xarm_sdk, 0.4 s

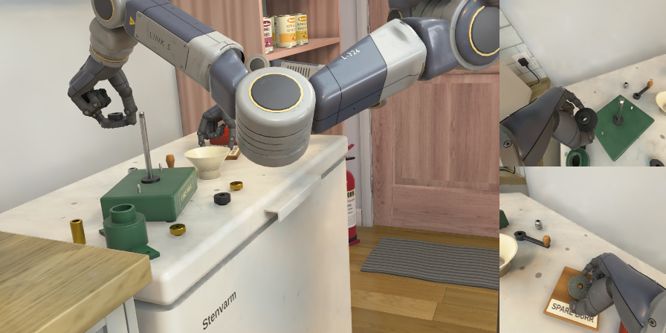R 578 -357 877, 1 37 -93, 100 -4 0, 38, tips 15 10 124, 15 83 125, 6 44 74, -10 40 66, -21 39 59. L 634 126 1053, -8 -37 -93, -98 22 0, 30, tips 15 -16 124, 15 -77 126, 6 -45 63, -10 -43 56, -22 -41 51. Base. Camera 240 1001 1208, 18 -95 -27, -98 -16 -8
right.set_servo_cartesian([578.2, -357.1, 877.2, -179.9, -22.0, 87.8])
right.set_gripper_position(337)
right.move_thumb(15.3, 10.2, 124.4)
right.move_index(15.0, 82.8, 125.4)
right.move_middle(6.0, 43.6, 73.8)
right.move_ring(-9.7, 40.4, 66.2)
right.move_little(-21.5, 38.8, 59.2)
left.set_servo_cartesian([633.9, 126.3, 1053.2, 179.9, -22.1, -102.8])
left.set_gripper_position(269)
left.move_thumb(15.0, -15.6, 124.5)
left.move_index(15.3, -77.1, 125.5)
left.move_middle(6.3, -44.8, 63.2)
left.move_ring(-9.8, -43.3, 55.7)
left.move_little(-22.2, -41.5, 50.6)
base.move(0.0, 0.0, 0.0)

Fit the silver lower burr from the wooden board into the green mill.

right.set_servo_cartesian([578.1, -357.1, 877.3, -179.9, -22.0, 87.8])
right.set_gripper_position(276)
right.move_thumb(15.2, 15.4, 124.4)
right.move_index(14.9, 79.0, 125.5)
right.move_middle(6.0, 43.8, 73.7)
right.move_ring(-9.7, 40.4, 66.4)
right.move_little(-21.1, 38.9, 58.4)
left.set_servo_cartesian([633.8, 126.1, 1053.9, 180.0, -22.1, -102.8])
left.set_gripper_position(137)
left.move_thumb(18.0, -38.6, 119.5)
left.move_index(17.5, -54.7, 120.5)
left.move_middle(6.3, -44.4, 63.5)
left.move_ring(-9.9, -43.5, 55.5)
left.move_little(-21.9, -41.5, 50.6)
base.move(-0.1, 0.0, 0.0)
